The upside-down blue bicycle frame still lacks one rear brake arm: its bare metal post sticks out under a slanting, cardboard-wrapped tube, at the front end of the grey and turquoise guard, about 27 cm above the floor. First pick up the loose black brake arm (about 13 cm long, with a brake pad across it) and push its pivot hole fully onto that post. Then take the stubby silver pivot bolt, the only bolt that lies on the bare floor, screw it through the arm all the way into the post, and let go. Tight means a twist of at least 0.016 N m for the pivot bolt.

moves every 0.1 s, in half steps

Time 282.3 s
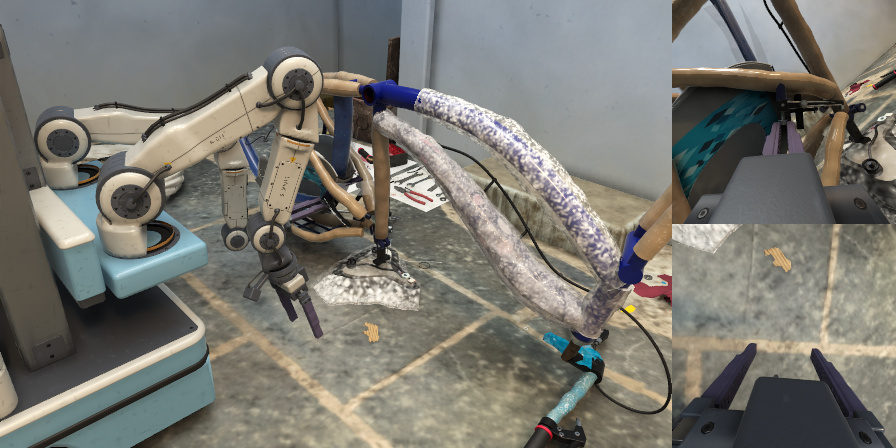C529 R483692483526596508563489423080e481559482 L491668587592479533539556427009e428609564

L502496496
L502492496
L504490495
L505490494
L505490494
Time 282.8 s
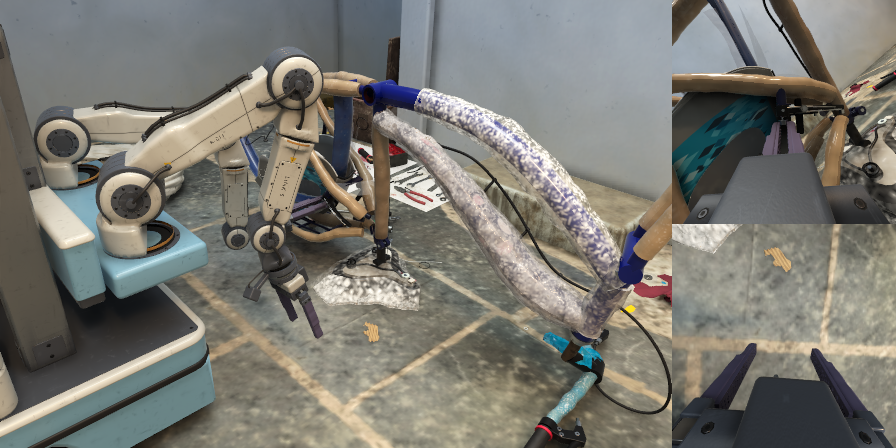C529 R483692483526596508563489423080e481559482 L491667586592479533539556427009e429607563

L505490494
hold
L500500500500500500500
hold
hold
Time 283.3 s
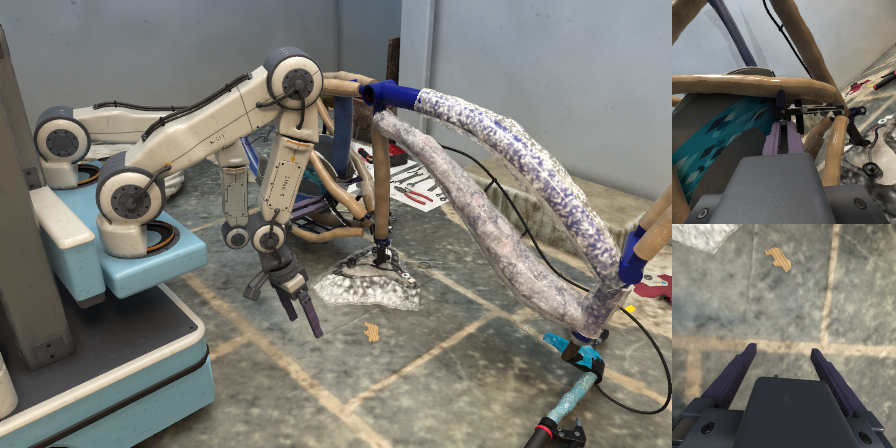C529 R483692483526596508563489423080e481559482 L491667586592479534540556427009e429606563

R500500500
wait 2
L502498499505492494500
L502498499509484489500
L500496500512476486500
L500496500512474486500
